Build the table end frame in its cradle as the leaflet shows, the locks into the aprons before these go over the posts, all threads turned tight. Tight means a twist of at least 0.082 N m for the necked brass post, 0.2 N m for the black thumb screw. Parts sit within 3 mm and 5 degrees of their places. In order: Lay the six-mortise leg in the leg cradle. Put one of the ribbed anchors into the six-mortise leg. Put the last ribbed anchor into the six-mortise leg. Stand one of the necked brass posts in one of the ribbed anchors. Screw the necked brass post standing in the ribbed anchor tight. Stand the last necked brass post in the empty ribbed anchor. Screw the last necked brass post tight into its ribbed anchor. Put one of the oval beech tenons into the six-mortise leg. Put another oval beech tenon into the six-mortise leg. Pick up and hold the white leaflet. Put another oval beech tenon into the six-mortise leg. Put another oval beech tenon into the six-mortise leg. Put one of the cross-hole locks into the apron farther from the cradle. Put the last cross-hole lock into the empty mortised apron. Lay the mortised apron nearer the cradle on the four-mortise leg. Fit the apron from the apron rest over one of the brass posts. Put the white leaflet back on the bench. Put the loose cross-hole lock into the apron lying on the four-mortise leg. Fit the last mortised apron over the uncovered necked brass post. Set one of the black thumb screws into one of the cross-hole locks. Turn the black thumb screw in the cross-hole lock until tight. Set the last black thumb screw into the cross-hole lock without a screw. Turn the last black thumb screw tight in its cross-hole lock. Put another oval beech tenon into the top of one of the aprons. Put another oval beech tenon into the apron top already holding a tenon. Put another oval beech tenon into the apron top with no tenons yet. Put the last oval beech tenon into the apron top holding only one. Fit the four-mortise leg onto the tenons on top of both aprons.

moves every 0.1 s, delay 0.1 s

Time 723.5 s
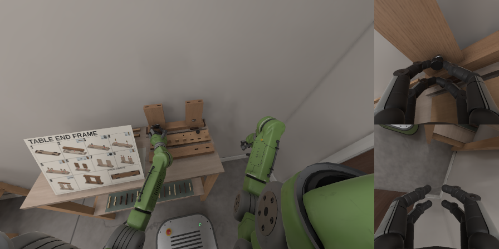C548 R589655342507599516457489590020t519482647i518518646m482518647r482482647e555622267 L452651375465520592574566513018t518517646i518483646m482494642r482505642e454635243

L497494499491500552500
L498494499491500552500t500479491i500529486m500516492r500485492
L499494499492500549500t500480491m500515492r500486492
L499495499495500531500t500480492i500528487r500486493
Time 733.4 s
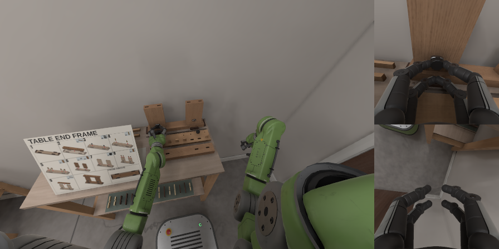C548 R589655342507599516457489590020t519482647i518518646m482518647r482482647e555621267 L455652376482526595598500519018t519517645i518483646m482495645r482504645e452635240

L496497498493500541500
L497497499495500532500
L497497499496500526500
L498497499496500523500
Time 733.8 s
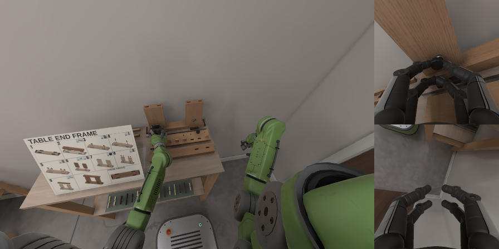C548 R589655342507599516457489590020t519482647i518518646m482518647r482482647e555621267 L452652376468522592584552516018t520517645i518483646m482495645r482504645e454635243

L498497499496500522500
L498497499496500522500
L499497499496500522500
L499497499497500522500
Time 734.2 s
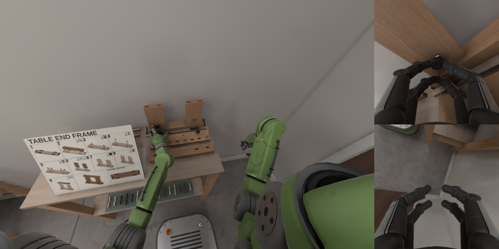C548 R589655342507599516457489590020t519482647i518518646m482518647r482482647e555621267 L451651375462517591564576512018t520517645i518483646m482495645r482504645e454634244

L499497499497500522500
L499497499496500522500
L499497498496500522500
L499497498496500523500t498475487i501541474
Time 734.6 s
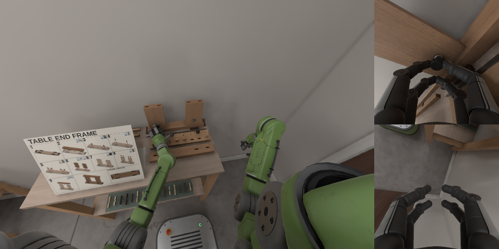C548 R589655342507599516457489590020t519482647i518518646m482518647r482482647e555621267 L451649375458510590538592508018t520517645i518483646m482495645r482504645e455635245

L499497499496500521500i501541474
L499498499497500514500i501541474
Li502541474
Li502541474
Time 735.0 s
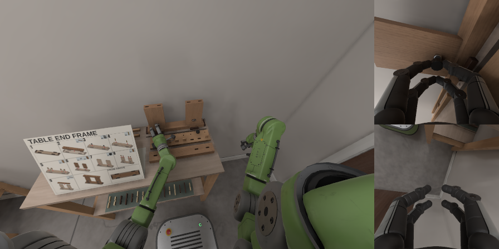C548 R589655342507599516457489590020t519482647i518518646m482518647r482482647e555621267 L451648375456504590516599503018t520517645i518483646m482495645r482504645e455635246

Li502541474
Lt499481492i502532483m500529482r500471481
Lt499493498i501512496m500511495r500489495
Lt500501500i500499500m500499500r500501500
Lt500501500i500499500
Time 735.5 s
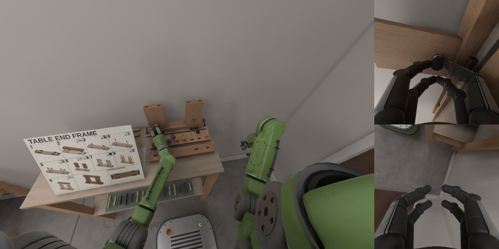C548 R589655342507599516457489590020t519482647i518518646m482518647r482482647e555621267 L451648375456504590516599503019t520518645i518483647m482494646r482505646e455635246

Lt500502500i500499500m500499500r500501500
Li500499499m500499499r500501499
Lt500505500i500496500m500494500r500506500
Lt499507500i500495499m500488500r500512500
Lt499506501i500496500m500487501r500515501
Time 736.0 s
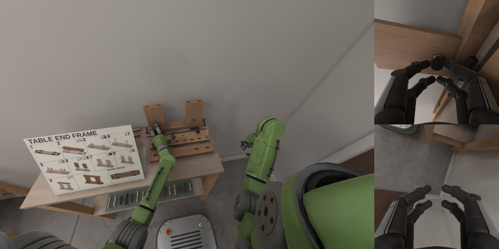C548 R589655342507599516457489590020t519482647i518518646m482518647r482482647e555621267 L451648375456504590515599503027t520522645i518479646m482490646r482509646e455635246

Lt499502501i500499500
L500500499501500498500t499499501
L500501498502500491500t499497500
L500501498503500484500t500497500m500499500
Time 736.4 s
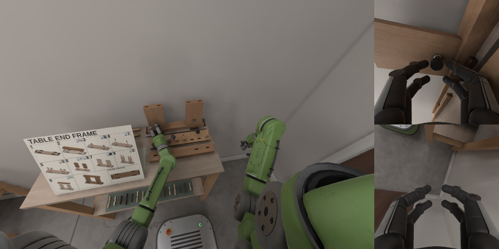C548 R589655342507599516457489590020t519482647i518518646m482518647r482482647e555621267 L451649375457504590517598504033t519525646i518477646m482479646r482522647e455635246

L500500498502500487500t500498500m500499500
L500500499501500494500
hold
hold
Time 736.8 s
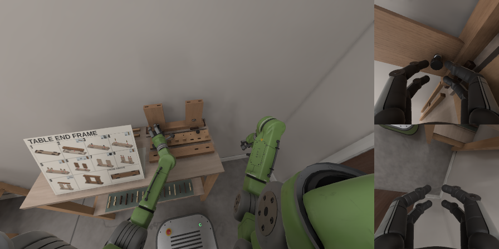C548 R589655342507599516457489590020t519482647i518518646m482518647r482482647e555621267 L451649375457508590531595506030t519523646i518477646m482478647r482522647e455634245

L498500499
L497500500501501500500
hold
hold
hold
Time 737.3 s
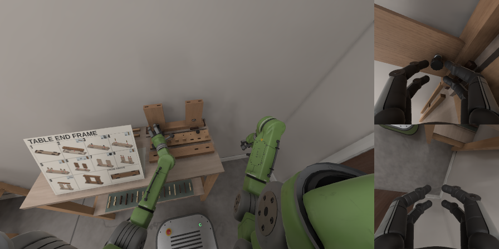C548 R589655342507599516457489590020t519482647i518518646m482518647r482482647e555621267 L450649375458508591531595507030t519523646i518477646m482478647r482522647e454635245

Lr500501500
Lt500498500i500502500m500503500r500497500
Lt500496500i500504500m500505500r500495500
Lt500496500i500504500r500495500
Lt500496500i500505500m500505500r500495500
Lt500496500i500505500m500505500r500495500
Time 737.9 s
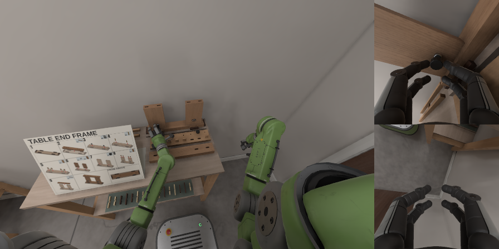C548 R589655342507599516457489590020t519482647i518518646m482518647r482482647e555621267 L450649375458508591531595506024t519520646i518479646m482481647r482518647e455635245

Lt500501500i500499500m500505500r500495500
Lt500501500i500499500m500505500r500495500
Lm500505500r500495500
Lm500505500r500495500
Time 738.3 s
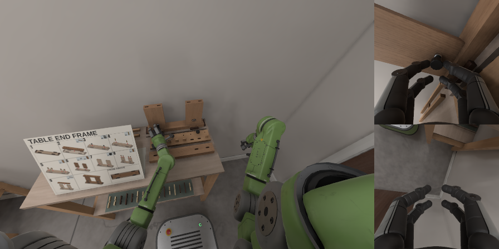C548 R589655342507599516457489590020t519482647i518518646m482518647r482482647e555621267 L450649375458507591531595507024t519520647i518480647m482487647r482513647e455635245

Lm500505500r500495500
Lm500505500r500494500
Lm500505500
Lt500489496i500517494m500514493r500485492
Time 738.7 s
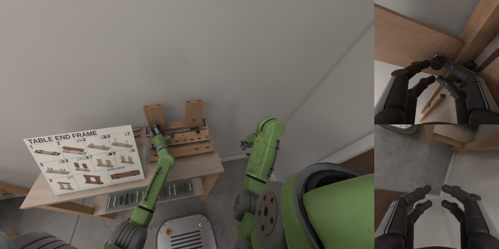C548 R589655342507599516457489590020t519482647i518518646m482518647r482482647e555621267 L450649375458507591531595507024t519520647i518480647m482492647r482507647e455635245

Lt500477490i500532485m500529482r500471481
L500499499500500501500t500470484i500542475m500539470r500461470
L499498499499500508500m500537471r500463471
L499497499497500515500m500537472r500463472
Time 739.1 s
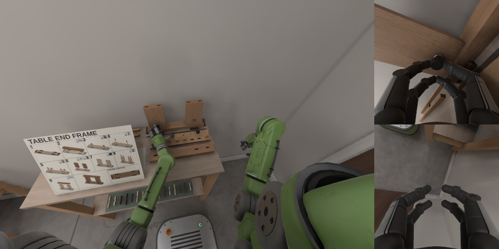C548 R589655342507599516457489590020t519482647i518518646m482518647r482482647e555621267 L450649375458507591531595507018t519517646i518483646m482495646r482504646e455635245

L499497499497500518500
L499497499497500519500
Re500499500 L500497499497500520500e500504501
L500497499496500519500
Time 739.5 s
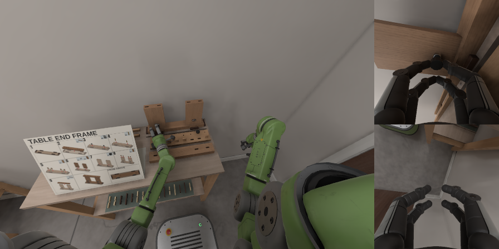C548 R589655342507599516457489590020t519482647i518518646m482518647r482482647e555621267 L450648375457502590509600502018t520516645i518483646m482495645r482504645e455635246

L500498499498500512500
L500499499499500505500
hold
hold
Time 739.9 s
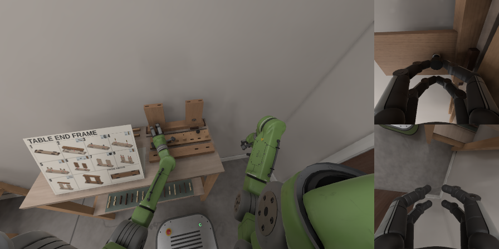C548 R589654342507599516457489590020t519482647i518518646m482518647r482482647e555621267 L450647375457497590492600499018t521516645i518482646m482495645r482504645e455635246

hold
Lt498479490i501532483m500529481r500471480
Lt499493498i500512496m500511495r500489495
Lt500501500i500499500m500499500r500501500
Lt500501500
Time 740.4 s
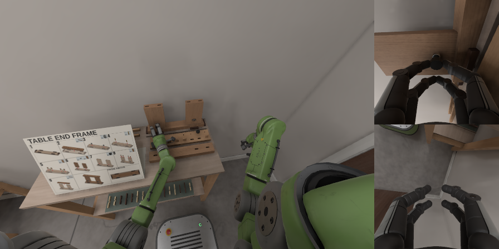C548 R589654342507599516457489590020t519482647i518518646m482518647r482482647e555621267 L450647375457498590492600499019t521517645i518482647m482494646r482505646e455635246

Lt500501500i500499500m500499500r500501500
L499499499500500501500t500502500i500499500m500499500r500501500
L499499499t499506500i500495500m500494500r500507500
Lt499508500i500494499m500487500r500513500
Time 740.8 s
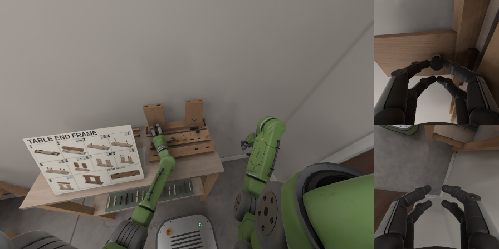C548 R589654342507599516457489590020t519482647i518518646m482518647r482482647e555621267 L450647375457497590491600499024t521520646i518479647m482492646r482507646e455635246

Lt498506500i500496499m500487500r500514500
Lt499501501i500499500
L500500498t499500501i500502501m500495501
L501500494t499500501
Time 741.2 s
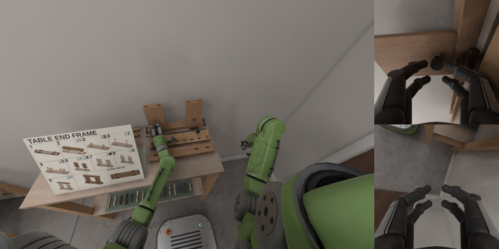C548 R589654342507599516457489590020t519482647i518518646m482518647r482482647e555621267 L450647375457497590491600499034t519525646i518475646m482479646r482521646e455635246

L501499489i500502500r500501500
L502499482t500499500m500499500
L502496479502499498500
L497485483508495489500t500498500
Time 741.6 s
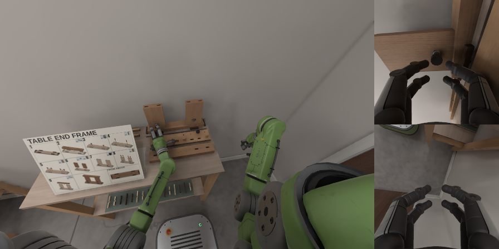C548 R589654342507599516457489590020t519482647i518518646m482518647r482482647e555621267 L451647370457498590491600498032t518525647i518477647m482478647r482522646e454635242

L491470490516491479500t500498500
L487456499523488471500
L485447505526486467500
L486440507527485465500
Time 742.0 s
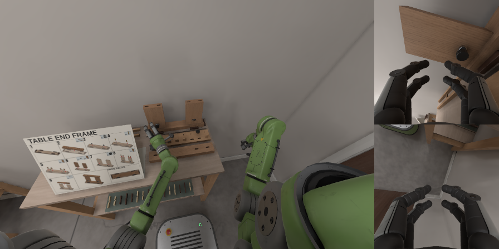C548 R589654342507599516457489590020t519482647i518518646m482518647r482482647e555621267 L447634368444492583520595523030t518523647i518477647m482477647r482522646e454635242

L488436506526487465500
L488435502524490465500
L485436497523492465500
L478442488523496463500
